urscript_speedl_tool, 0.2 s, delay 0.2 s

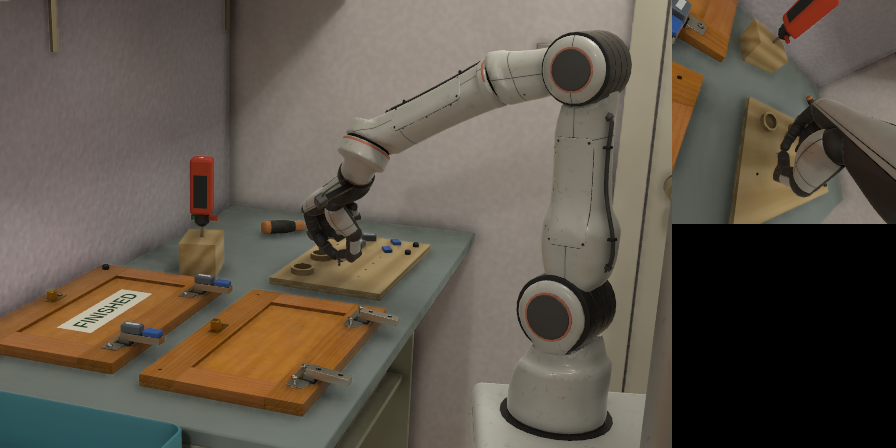R 25 544 1739, 25 94 22, -65 -1 76, 0, tips 24 54 154, 27 77 157, 9 62 97, -14 58 87, -30 57 78. Camera 1391, 1 26 96, 100 -3 0

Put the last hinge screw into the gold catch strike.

speedl(in_tool([0.219, -0.041, -0.075, -0.15, -0.02, -0.31]), a=5)
rq_move(255)
set_thumb([0.000, 0.000, 0.000])
set_index([0.000, 0.000, 0.000])
set_middle([0.000, 0.000, 0.000])
set_ring([0.000, 0.000, 0.000])
set_little([0.000, 0.000, 0.000])
